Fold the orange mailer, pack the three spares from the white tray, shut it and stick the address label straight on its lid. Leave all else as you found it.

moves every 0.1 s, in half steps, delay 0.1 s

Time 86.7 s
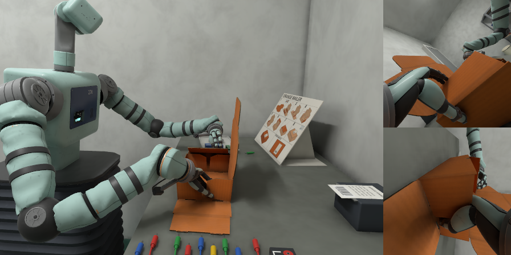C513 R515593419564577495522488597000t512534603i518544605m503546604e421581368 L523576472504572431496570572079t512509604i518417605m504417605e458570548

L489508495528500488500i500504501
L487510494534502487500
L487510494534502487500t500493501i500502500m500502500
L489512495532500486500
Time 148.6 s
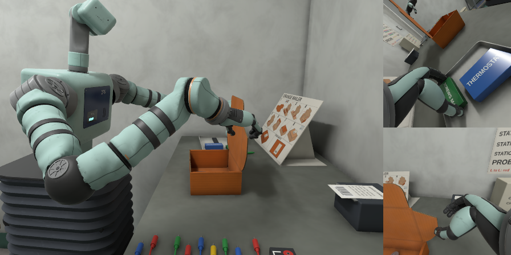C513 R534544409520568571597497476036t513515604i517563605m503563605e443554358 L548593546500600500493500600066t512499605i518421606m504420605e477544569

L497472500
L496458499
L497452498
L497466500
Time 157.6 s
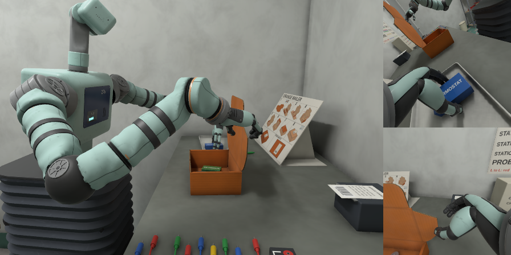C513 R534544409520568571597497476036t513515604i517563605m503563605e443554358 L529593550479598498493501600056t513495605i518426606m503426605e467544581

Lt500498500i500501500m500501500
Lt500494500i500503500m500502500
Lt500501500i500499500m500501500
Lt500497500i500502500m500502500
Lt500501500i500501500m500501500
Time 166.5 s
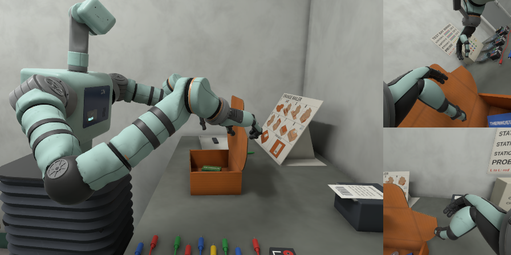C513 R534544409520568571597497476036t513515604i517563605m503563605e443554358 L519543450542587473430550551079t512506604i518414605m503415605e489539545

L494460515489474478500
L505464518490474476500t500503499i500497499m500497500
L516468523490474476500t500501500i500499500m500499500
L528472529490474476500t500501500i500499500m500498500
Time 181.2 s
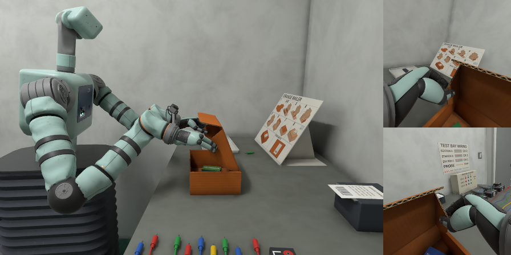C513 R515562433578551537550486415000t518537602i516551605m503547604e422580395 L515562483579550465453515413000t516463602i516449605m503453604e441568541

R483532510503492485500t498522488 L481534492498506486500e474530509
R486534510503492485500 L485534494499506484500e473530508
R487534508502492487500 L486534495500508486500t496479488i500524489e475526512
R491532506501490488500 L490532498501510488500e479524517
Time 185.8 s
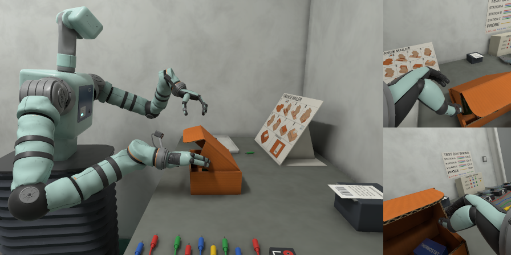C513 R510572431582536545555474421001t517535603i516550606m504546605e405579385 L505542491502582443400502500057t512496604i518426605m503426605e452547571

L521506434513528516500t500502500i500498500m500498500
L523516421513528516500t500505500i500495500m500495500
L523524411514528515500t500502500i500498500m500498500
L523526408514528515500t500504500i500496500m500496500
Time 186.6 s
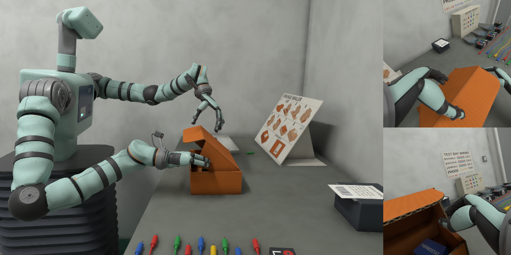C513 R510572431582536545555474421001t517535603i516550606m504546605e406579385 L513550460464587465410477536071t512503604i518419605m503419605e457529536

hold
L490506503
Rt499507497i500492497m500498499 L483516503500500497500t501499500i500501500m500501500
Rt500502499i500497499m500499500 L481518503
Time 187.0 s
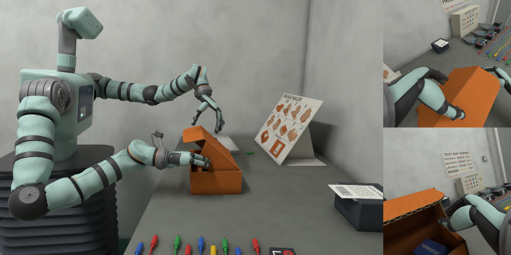C513 R510572431582536545555474421001t517535603i516550606m504546605e405579385 L512551461465587465409478536071t512503604i518419605m503419605e457530537

Rt500499500i500501500m500501500 L481516503500500497500
Rt500499500i500501500m500502500 L486508502
Rm500501500
Rt499499500i500501500m500501500
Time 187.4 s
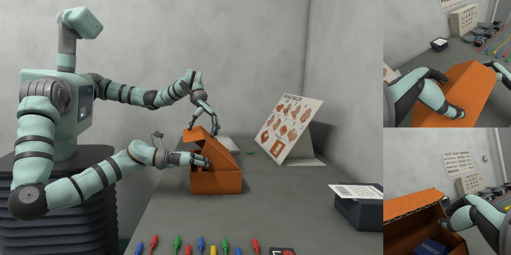C513 R510572431581536545556474421004t517533603i516552606m504548605e405578385 L509554461467588465409480536069t513502604i518420605m503420605e457535540

Rt499497500i500503500m500503500
L496496502
Rt500498500
Rt499498500i500500499m500503500
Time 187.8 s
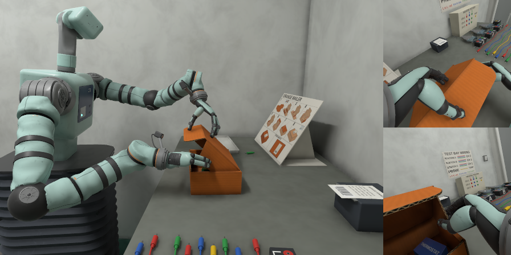C513 R511573431581537546556474421009t517531603i516555606m504550605e405578384 L509554461467587465409480536070t513502604i518420605m503419605e457535540

Rt498495501i501501499m500504500
Rt497494501i501501500m500504500
Rt497495501
hold
R492496501t499496500i500502500m500503500
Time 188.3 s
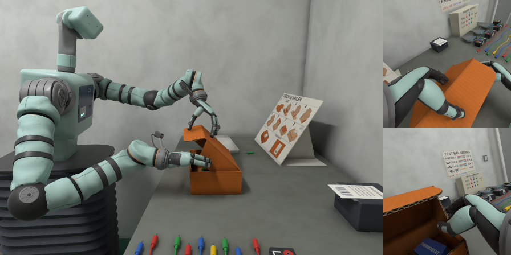C513 R510572431581537546556474421018t514525604i517556606m504555605e405578384 L509554461467588465409480536070t513502604i518420605m503419605e457535540

R460494499e472496488
R431492491498498499500e445488474
R448488473490488498500t500496500i500503500m500503500e451454448
R479484456480476498500 Lm500501501
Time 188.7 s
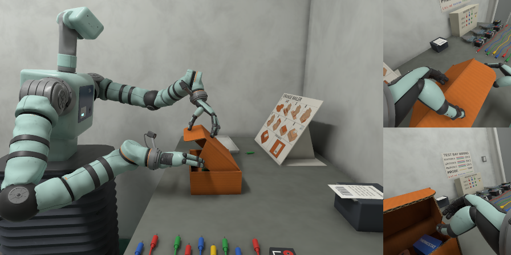C513 R501572429580537547557473423023t513522604i517558606m504557605e396574378 L509554461467587465409480536070t513502604i518420605m503419605e457535540

R497484449477472498500t500496501i500504500m500504501
R503484451477470498500t500497500m500503500 L499500502
R511486459477470498500t500496500i500503500m500504500
R520490468477472498500t500498500i500501500m500502500
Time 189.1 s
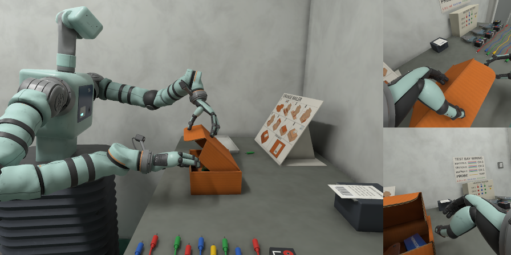C513 R501569419569545556572460443031t513518605i517562606m504561605e393553365 L509554461467588465409480536070t513502604i518420605m503419606e457535540

R530494475477472498500t500497500i500503500m500503500
R539498483477470498500 Lm500501500
R547502492477470498500t500497500i500503500m500503500
R554504496477472498500
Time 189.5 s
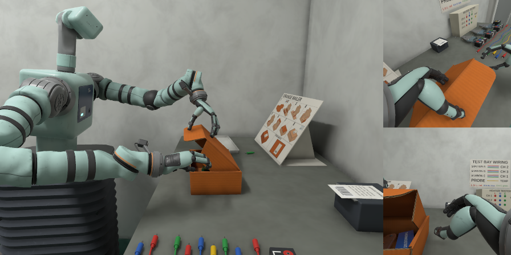C513 R507569414558554561581452465037t513515604i517564606m504564605e398546362 L509554461467588465409480536070t513502604i518420605m504419606e457535540

R556504497477472498500t500497500i500503500m500503500
R554504499477472498500i500502500
R556504500477472498500t500497500i500503500m500503500
R555504502477472498500e573500524
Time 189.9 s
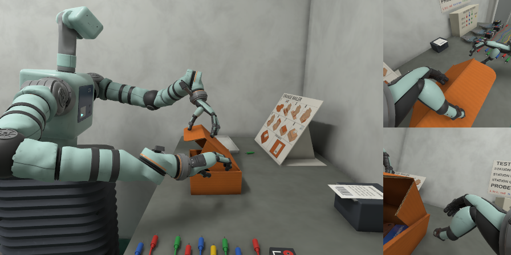C513 R519572413545564562585447492042t513512604i518567606m504567605e412542364 L509554461467588465409480536070t513502604i518420605m504419605e457535540

R552510510477472498500t500497500i500503500m500502500
R547520523477472498500m500502500 L496498502500500500500t500497500i500502500m500503500
R539530545478474500500t500497500i500502500m500502500 L496500502500500490500t500495501m500501500
R531540561481478499500i500502500m500502500 L496504499499500480500t500491501i500505501m500503500
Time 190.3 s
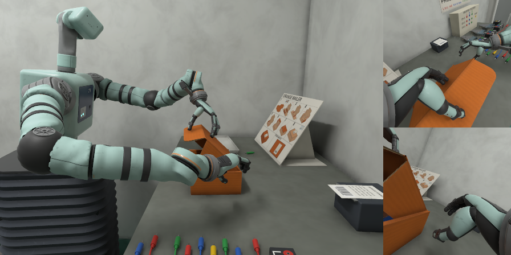C513 R532577416531575558582448524048t513509605i518570606m504570605e431544372 L509554461468588465408481536067t513500604i518421605m504420605e457536541

R519540564484482499500t500498500m500502500 L497506500500500476500t500491501
R508536559487486498500 L497504500500500476500t500491500i500504500m500503500
R493528544493492500500 L497504498500500476500t500495500i500502500m500501500
R484520530497498500500 L498506499501500474500t500495500m500501500e497514515
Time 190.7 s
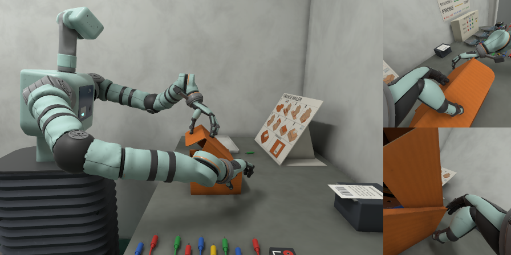C513 R536585428525581553578450539052t512507605i518571606m504572605e439547378 L509556461483592465407496536059t513495605i518425606m504422605e456540544

R487508515 L498508499501500471500t500495500i500502500m500502500
L497510498500500468500
Rt504499500 L496512499501500467500t500495500i500502500m500502500
L494514501501500464500t500495500i500502500m500502500
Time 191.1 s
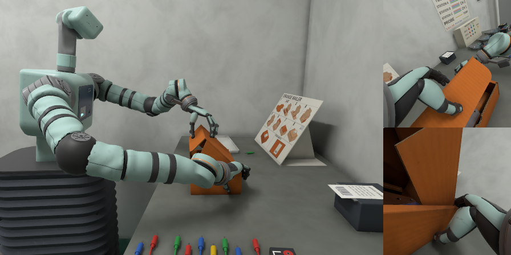C513 R534588431524582552577451540053t510507604i517573605m504572605e438548379 L510558460503594465408516536055t513493605i518427606m504424605e455544547

R497498505t505499500 L492518501499500463500t500495500i500503500m500503500
Rt506499501i501499500 L488522499499500463500t499495500
L484528501502500462500t499495500i500503500m500503500
Rt507499501 L480536501501500464500t499495499i500503499
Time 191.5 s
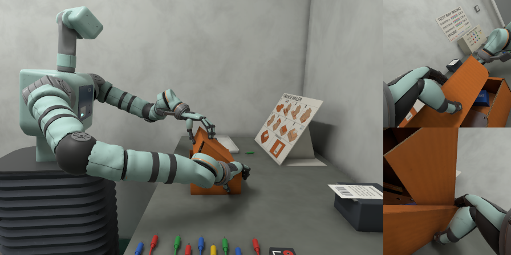C513 R534588431524582552577451541053t510507604i518573605m504572605e439548379 L509562460532589466417543536049t514490605i518429606m504427605e451555552

L480540501500500466500t500495499i500503499m500502499
Rt507499500 L482540502501500471500t500494499i500504499m500503499e474542509
Rt507499500i500498500 L486526502500500497500i500506500m500503500e490516503
Rt508499500 L492508501498500523500e506490495
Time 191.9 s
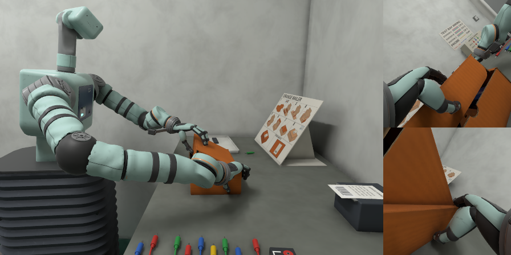C513 R534588431524582552577451541053t511507605i518573605m504572605e439548379 L505570460549580466428560536046t513488604i517429605m504430605e446563554

L493498503500500534500t500494500i500507500e513478492
Rt508500500 L492498504501500537500t499496500i500504500
L494496505498500538500t499500500i500501500m500501500
Rt507500500 L492496504498500538500t500502500i500499500
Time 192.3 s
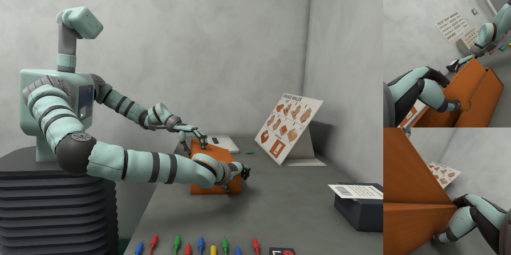C513 R534588431524582552577451541053t512506604i518571605m504572605e439548379 L504571460531589466417543536042t514485604i517431605m504430605e448560552

L493496503499500536500t500504500i500497500m500500499e517472490
L493498503500500532500t501501500i500499500m500502500e519466494
Ri500501500 L490500503500500527500t500502500i500498500m500501500
Rt505500500 L489502505500500524500t500503500i500497500m500499500
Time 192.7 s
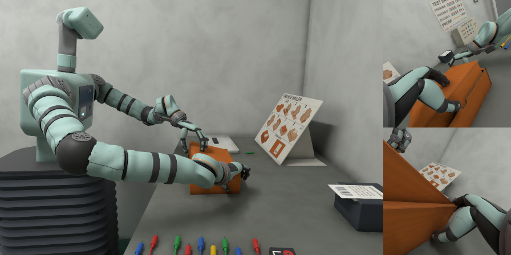C513 R534589431524582552577451541052t514507604i518571605m504572605e438548379 L502571460507593465409520535046t513488604i517430605m504428605e451554551

Rt504500500 L489508505500500522500t500510500i500491500m500494500
Rt503500500 L489512505500500517500t500505500i500498500m500499500
Rt502500500 L490518503499500512500t500508500i500495500m500495500
L492520501500500507500t499507500i500497500m500494500
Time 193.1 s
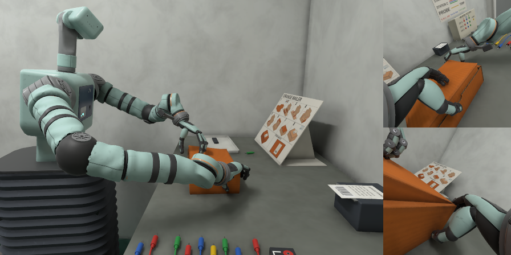C513 R534589431524582552577451541053t515507604i518572605m504572605e438548379 L500573461491593465406504535058t513494604i518425605m504423605e452553550

Rt501500500 L493520503i500496500m500493501
Rt501500501 L496518502500500500500
L499510502500500497500
Rt501500501
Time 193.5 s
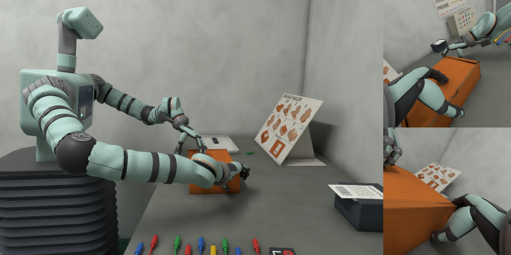C513 R534588431524582552577451541053t514507604i518572605m504572605e438548379 L499576461489593465406503535068t513500604i518421605m504419605e451555551

hold
Rt500501500i500498500m500499500 L500506500m498497501
Rt500507499i500494500m500497500
Rt500512499i500491500m500495500
R500494500 L500502500
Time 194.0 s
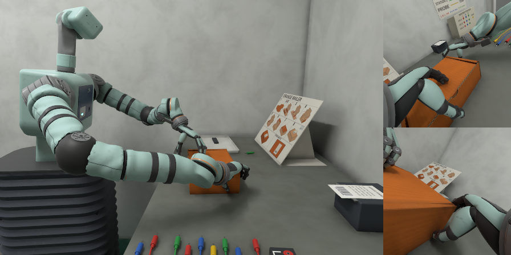C513 R534588431524582553577451540048t513509605i518569605m504570605e438548379 L499577461491593465406504535068t512501604i518421605m504419605e451555551

R509480494500500497500i500493499m500495499 L500482503
R513462485499500494500m500496499 L501458508502500501500t500498500i500502500m499501501e514472505
R500442476497512490500t501496500i500505500m500504500 L500450527502500494500t500496500m500504500e518464527
R482432473494524484500t500494500i500505501m500502501 L502460550505500486500t501491501i500505501m501506500
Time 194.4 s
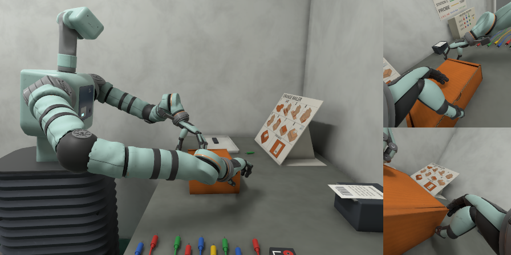C513 R536582428529581551577449538034t513517604i518563605m504565604e437544376 L500571463492594466406505535066t512499604i518422605m503419606e453551554

R474430477494528481500t500490500i500509501m500506501 L505470569508500481500t500497500i500503500m501502500
R476436486494528481500t500496500i500502500m500500501 L508478579508500479500t500496500i500504500m500504500
R481446496494528481500t500496500i500502500m500502500 L510484583508500479500m500505500
R483456503494530481500t500501500i500498500m500498500 L513484582509498477500t500496500i500503500
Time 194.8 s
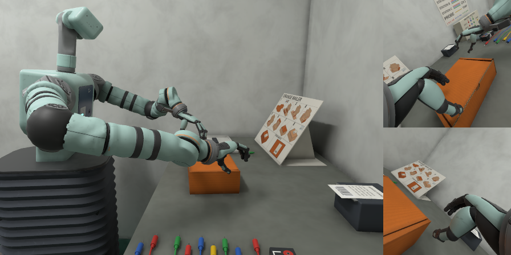C513 R532569424548578540576441526047t513510604i518569605m504569606e432531369 L502566477505595470408516535057t513494605i518426606m504423606e452550564

R484466509494530481500 L513484582509498477500i500504500m500505500
R482476515494530481500t500504500i500497500m500497500e511472508 L510484583509500477500t500496500m500505500
R482482522493532483500i500499500m500499500 L509484582509500477500t500496500i500504500m500505500
R483482527493532483500t500507499i500496499m500498499 L509484582509498477500t500496500i500504500m500505500
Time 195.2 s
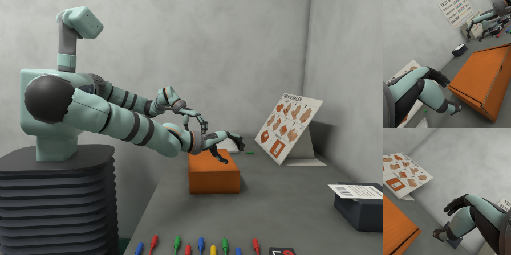C513 R529562426568571521570430510043t513512604i518567606m504567606e433517370 L506562498525594477413532536047t513490605i517430606m504430606e446550582

R485484529493530483500t500504500i500495500m500495500 L511486581508498479500t500496500i500504500m500506500
R488480528494530481500i500498500m500498500 L512486577508498479500t500499500i500501500m500501500
R488482528494530481500t500506500i500496500m500497500 L506490548505500486500t500495499i500504499m500502499
R486484527493528483500t500503500i500496500m500496500 Lt500500499i500501500
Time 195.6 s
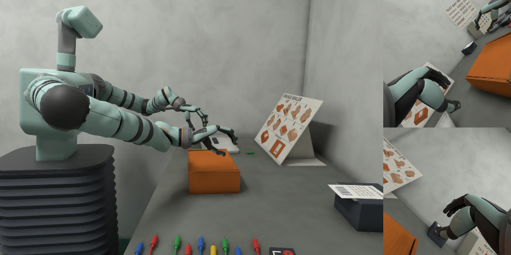C513 R527559431579562501562421498034t513517604i518563605m504564605e439524373 L509560513538591482418542538040t513487605i517434605m504434605e439550594

R491488516495518489500i500497500m500498500 Lt500495499i500504499m500504499
Rt500507499i500494499m500496499 Lt500501500i500501500m500501500
Rt499500500i500499500m500499500 Lt500496500i500503500
Rt500505499i500496499m500498499 Lt500501501i500499501
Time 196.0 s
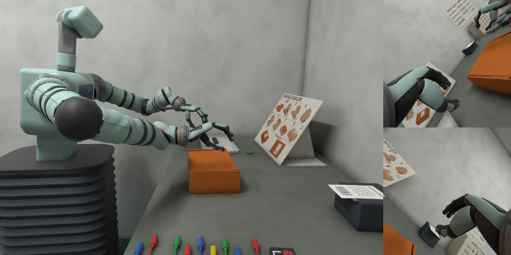C513 R526558433581558493558418495025t513522604i518558605m504560605e441528376 L509560513538591482418542538034t513484604i517437605m504436605e439550594

R497496500t500497501i500502501m500500501 Li500499500
hold
R498496503 Lt500501500
Rt500498500i500501500e508496503
hold
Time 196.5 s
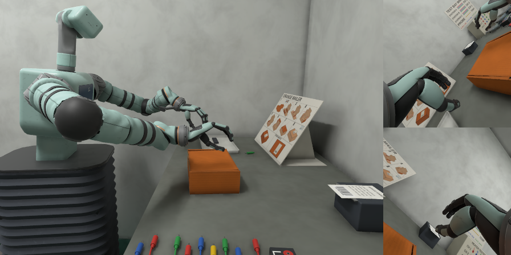C513 R526558433581558493558418495028t513520605i518559606m504560606e441528376 L509560513538591482418542538037t513485605i517436605m504436605e439550594

hold
hold
hold
B503497499
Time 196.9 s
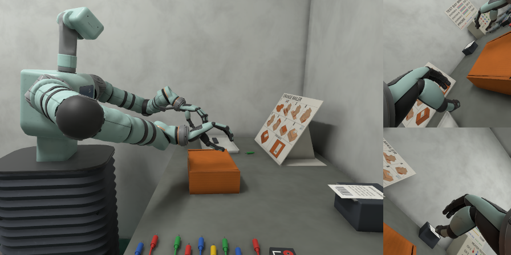C513 R526558433581558493558418495029t513519604i518560606m504560606e442527376 L509560513538591482418542538037t513485605i517436605m504436605e440551594

B511488498
B522477496
B530469494
B533465493
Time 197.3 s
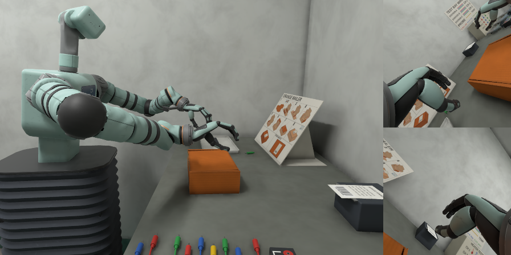C513 R534557425581558492557418494029t513519604i518560606m504560606e450527367 L517560505538590481418543538037t513485605i517436605m504436605e451551585

B531467494
L493494503 B523475496
B512487498
hold
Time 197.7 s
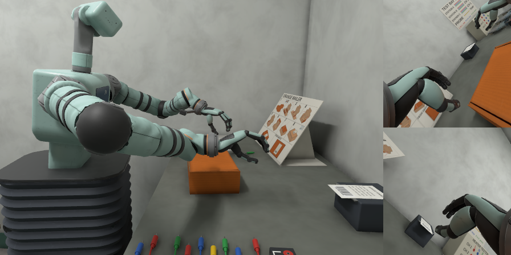C513 R547559410581558491558419493029t513519604i518560606m504560606e460527356 L531561490537591482418542540037t513485605i517436605m504436605e463551574

hold
hold
R505502496500500500500
hold
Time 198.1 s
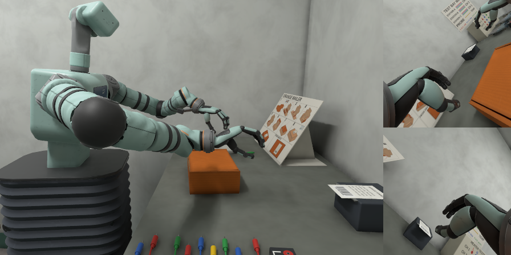C513 R544557413581557491557418494029t513519604i518560606m504560606e459527356 L529560493538590481419543540037t513485605i517436605m504436605e462551575

hold
hold
hold
hold
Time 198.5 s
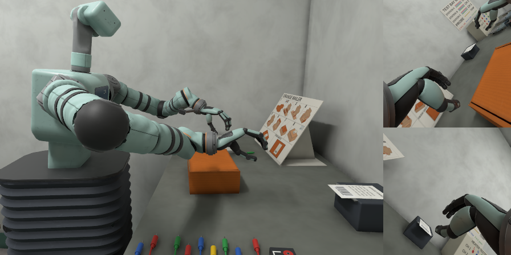C513 R545557412581558491557418494029t513519604i518560606m504560606e459527356 L530560492538591481419542540037t513485605i517436605m504436605e463551574

R504498498
R540506477
R574512457500498500500
R586516450500496500500e519500515
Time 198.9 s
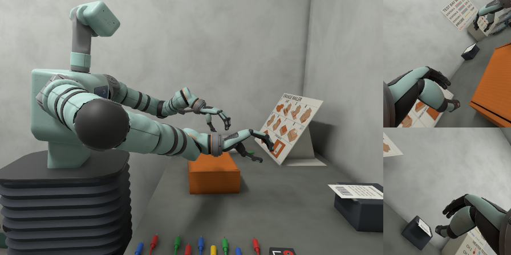C513 R554559407581558491557418494029t513519604i518560606m504560606e461527357 L530560492538591481419542540037t513485605i517436605m504436605e463551574

R588520451e527506524
R584532461e535522534
R580548473500498500500e541538543
R577560483e546548557
